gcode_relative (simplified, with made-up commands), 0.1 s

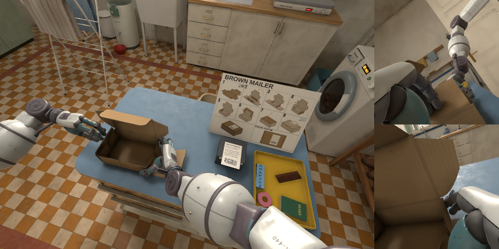R 749 -72 33, 2 76 -65, 100 -4 -2, 119, tips 23 -21 143, 30 148 141, 5 147 143. L 739 164 91, 3 -72 -69, -4 69 -72, 36, tips 21 -29 154, 30 -86 155, 6 -86 155. Base. Camera 443 -297 730, 60 14 -79, 28 -96 5

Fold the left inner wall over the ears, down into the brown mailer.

T2 G91 G1 X-0.5 Y-2.0 Z0.0 A0.0 B0.0 C0.0 S36.4
